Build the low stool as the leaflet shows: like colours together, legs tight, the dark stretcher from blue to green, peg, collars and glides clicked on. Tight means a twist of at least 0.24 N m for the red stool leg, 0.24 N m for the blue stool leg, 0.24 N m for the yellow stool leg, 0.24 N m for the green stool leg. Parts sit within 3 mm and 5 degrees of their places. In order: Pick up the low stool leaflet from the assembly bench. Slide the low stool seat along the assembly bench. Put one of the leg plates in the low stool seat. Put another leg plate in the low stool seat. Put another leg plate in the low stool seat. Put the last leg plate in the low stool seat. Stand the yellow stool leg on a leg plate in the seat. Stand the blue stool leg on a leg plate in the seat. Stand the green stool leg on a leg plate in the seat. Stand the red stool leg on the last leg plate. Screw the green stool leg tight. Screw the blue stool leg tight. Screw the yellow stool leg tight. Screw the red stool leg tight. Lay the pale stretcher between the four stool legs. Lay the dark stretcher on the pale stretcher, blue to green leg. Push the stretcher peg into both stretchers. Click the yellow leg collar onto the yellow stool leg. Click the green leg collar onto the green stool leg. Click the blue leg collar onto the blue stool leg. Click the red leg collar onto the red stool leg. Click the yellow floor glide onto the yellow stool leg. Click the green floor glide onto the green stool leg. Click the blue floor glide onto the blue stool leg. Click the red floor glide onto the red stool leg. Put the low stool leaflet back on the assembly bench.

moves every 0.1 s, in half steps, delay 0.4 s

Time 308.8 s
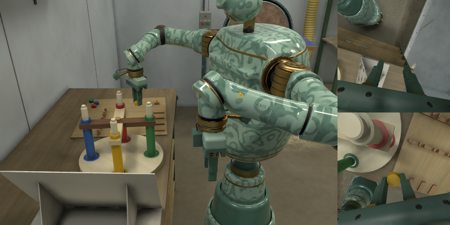C527 R468649564500600501445500584028e496587630 L527622404500600499503499400044e595583384

R478456387499514501500
R478456387497514500500
R478456384497514500500
R477456385499514501500
R478460389499516501500
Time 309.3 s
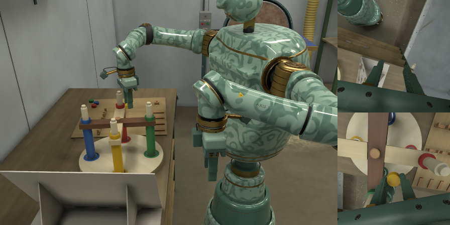C527 R462636529500600501459499591028e479580602 L528623404500600499503499400044e595583384

R481470404499514501500
R485482422497510503500
R488496450497506503500
R492506477
hold
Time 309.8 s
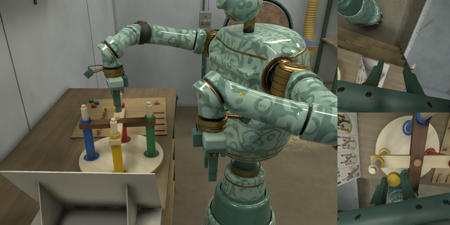C527 R456624498501600501472499596028e476571570 L528623404500600499503499400044e595583384

R499502501
hold
hold
R500506500
R497514500
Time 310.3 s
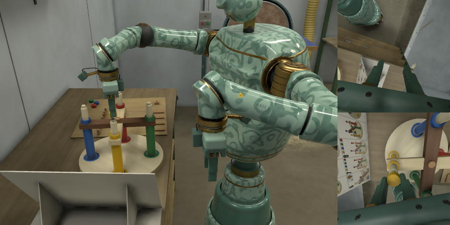C527 R454624488500600500476500597028e478571557 L527623404500600499503499400044e595583384

R497518500
R500516500
R501512501
R501516501
R501518501
hold
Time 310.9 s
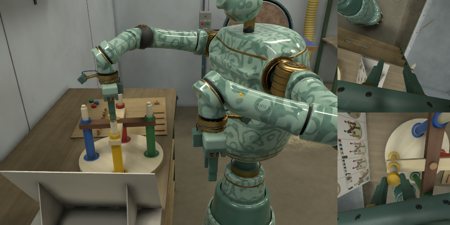C527 R454626488500600500476500597028e478573557 L528623404500600499503499400044e595583384

hold
hold
R504492501
R504478501
R504476501
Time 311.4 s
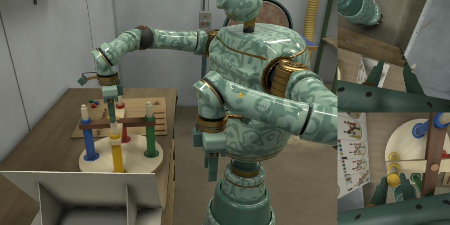C527 R454628488500600500476500597028e477574557 L528623404500600499503499400044e595583384

hold
hold
hold
hold
hold
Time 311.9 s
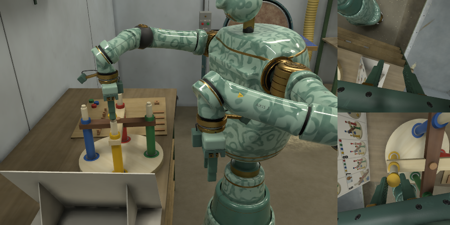C527 R454626488500600500476500597028e478572557 L527623404500600499503499400044e595583384

R501498501
R501498501
hold
hold
hold
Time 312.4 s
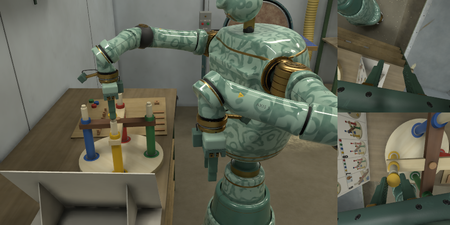C527 R454625488500600500476500597028e478572557 L528623404500600499503499400044e595583384

R501498501499502507500
R500500500497500514500
R499500501494500523500
R499498501493500530500
R501498501493500527500
R501498501496500518500
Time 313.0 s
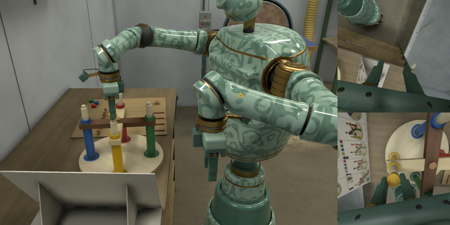C527 R454625488498600500477500597028e478571558 L528623404500600499503499400044e595583384

R500498500
R500498500500500503500
hold
R501500501
hold
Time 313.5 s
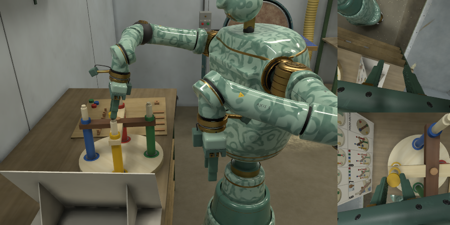C527 R454625488475597494476500597028e477570563 L528622404500600499503499400044e595583384

hold
R500506500
R500512500
R500514500
R501512501
R501512501
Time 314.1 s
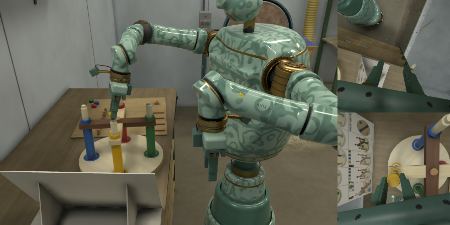C527 R454625488475597494476500597028e477569563 L528623404500600499503499400044e595583384

R500512500
R500506500
hold
hold
R501516501
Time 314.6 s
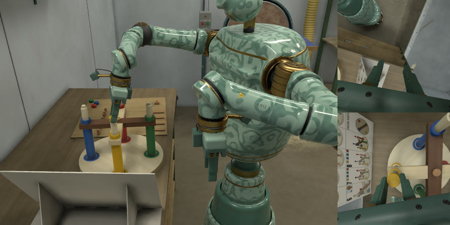C527 R454629488475597494476500597028e476571564 L528623404500600499503499400044e595583384

R501524501
R501526501
R500522503
R500510503
R500498503
R500496503
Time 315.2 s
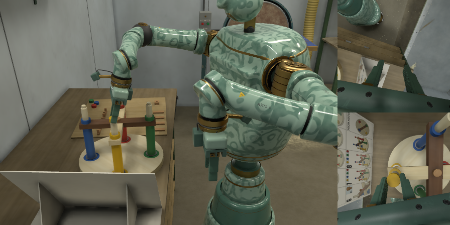C527 R454629488473596494476500597028e476572563 L528622404500600499503499400044e595583384

hold
hold
hold
R499498501
R499500501500500500513
R500502503
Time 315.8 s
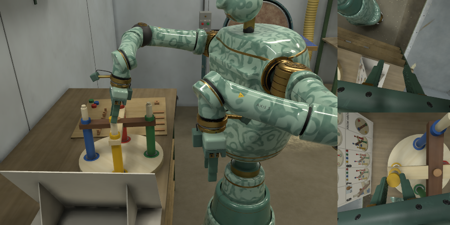C527 R454629488475597494476500597028e476572563 L528623404500600499503499400044e595583384

hold
hold
R501494499
R501476499
R500456506
R497454528499496499500
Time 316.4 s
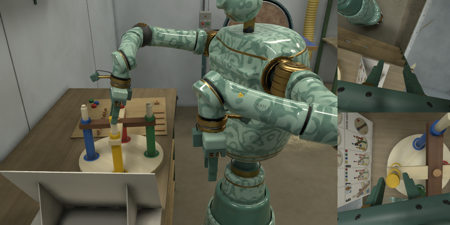C527 R454630488475597494476500597041e476572564 L527623404500600499503499400044e595583384

R492464555500492497500
R488478590501486496500
R483490617503482494500
R482498630503482494500
R482502630503482494500
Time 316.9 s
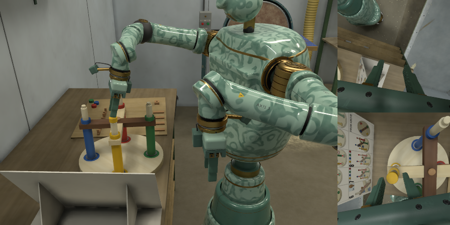C527 R454623489475597494476500597041e477568566 L528623404500600500503500400044e595583384

R483502629503482494500
R483502631504482493500
R482502633506480494500
R482506633503480494500
R483522623503482494500
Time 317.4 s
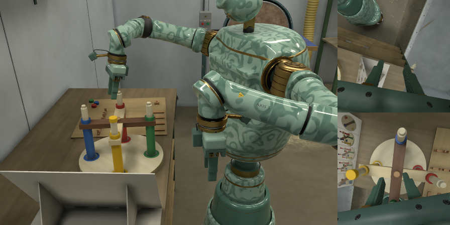C527 R449619521480598491460500592041e478570596 L528622404500600500503500400044e595583384

R485540619506482494500
R483556617507482496500
R485566610506482497500
R485572610506482497500
R485570610506482497500
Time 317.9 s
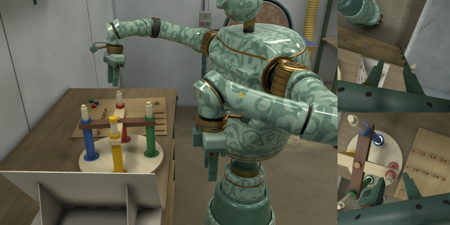C527 R444622556487599490444501583041e489577622 L528622404500600500503500400044e595583384

R485570610506480497500
R485570610506480497500
R485570607506482497500
R485572610506482497500
R483570609506482497500
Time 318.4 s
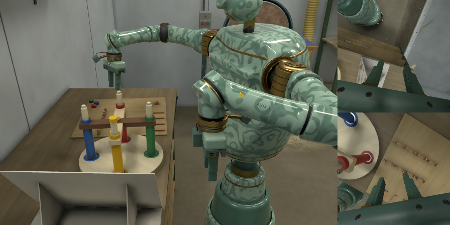C527 R439639587492599493430500572041e501586635 L528622404500600500503499400044e595583384

R485570610506482497500
R483568606506482497500
R485566602504482499500
R488552579504486499500
R492534552503490500500
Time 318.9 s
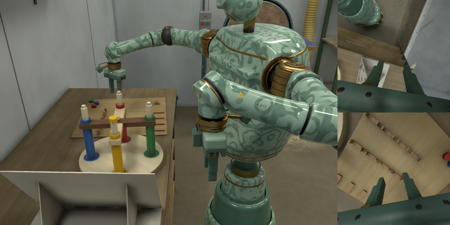C527 R435660617498600496418500558041e505591638 L528622404500600499503499400044e595583384

R496516524
R497504506
hold
R500500500503500500500
hold
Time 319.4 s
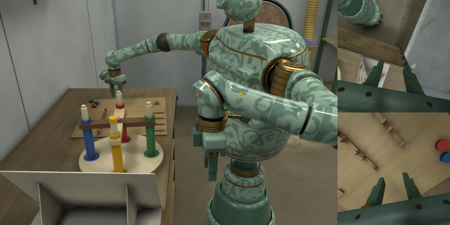C527 R432675641501600499411501545041e500598633 L527622404500600499503499400044e595583384

hold
hold
hold
R499498499
R497498497
